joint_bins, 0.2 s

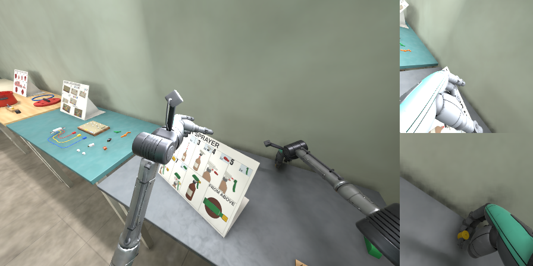R joints 51 33 -46 51 29 -52 42, 650 -379 886, 0 0 -100, 91 -42 0, 12, tips 16 33 124, 23 58 125, 6 60 125, -10 40 59, -21 40 54. L joints 14 -3 -21 132 -9 -74 84, 502 36 1203, 59 -71 -39, -77 -64 0, 63, tips 14 6 125, 15 -100 126, 6 -43 74, -10 -40 66, -21 -39 60. Torso joints 367. Base. Camera 100 6 1444, 82 6 -56, 7 -100 0

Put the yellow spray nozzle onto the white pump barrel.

131 136 131 146 127 107 133 0 128 128 128 128 128 128 128 128 128 128 129 127 128 128 127 128 128 128 128 128 128 128 167 128 128 128 128 128 128 128 128 128 128 128 128 128 128 128 128 128 128 128
